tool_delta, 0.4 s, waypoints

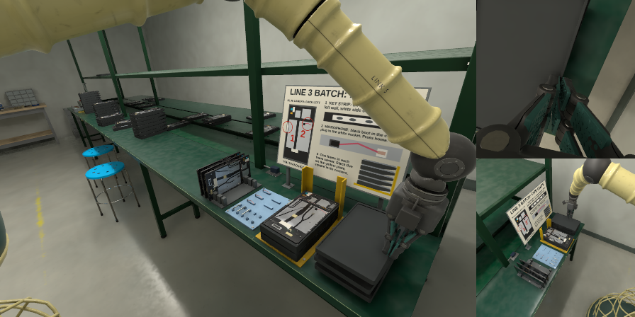R 315 416 380, -9 99 11, 66 14 -73, 3. Camera 503, -4 41 91, 100 9 0

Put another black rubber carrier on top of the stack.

R489496485500497488497
